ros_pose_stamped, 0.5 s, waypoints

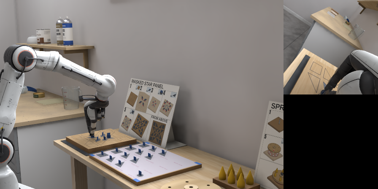R 610 43 68, 4 11 -99, 44 89 12, 0, tips 22 58 176, 24 75 178, 9 63 89, -14 60 80, -31 60 72. Base. Camera -714 -1311 563, 78 61 -17, 61 -79 -3
pose: {position: {x: 0.6097, y: 0.0432, z: 0.0678}, orientation: {x: 0.227, y: 0.972, z: 0.058, w: 0.007}}
gripper: {position: 0.0000}
thumb: {thumb_x: 0.0217, thumb_y: 0.0582, thumb_z: 0.1763}
index: {index_x: 0.0241, index_y: 0.0754, index_z: 0.1783}
middle: {middle_x: 0.0092, middle_y: 0.0631, middle_z: 0.0894}
ring: {ring_x: -0.0140, ring_y: 0.0600, ring_z: 0.0798}
little: {little_x: -0.0310, little_y: 0.0596, little_z: 0.0724}
base: {forward: 0.0000, left: 0.0000, turn_left: 0.000}

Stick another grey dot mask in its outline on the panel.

pose: {position: {x: 0.6107, y: 0.0411, z: 0.0579}, orientation: {x: 0.227, y: 0.972, z: 0.058, w: 0.007}}
thumb: {thumb_x: 0.0237, thumb_y: 0.0672, thumb_z: 0.1733}
index: {index_x: 0.0254, index_y: 0.0661, index_z: 0.1751}
middle: {middle_x: 0.0092, middle_y: 0.0641, middle_z: 0.0884}
ring: {ring_x: -0.0150, ring_y: 0.0610, ring_z: 0.0788}
little: {little_x: -0.0302, little_y: 0.0592, little_z: 0.0729}
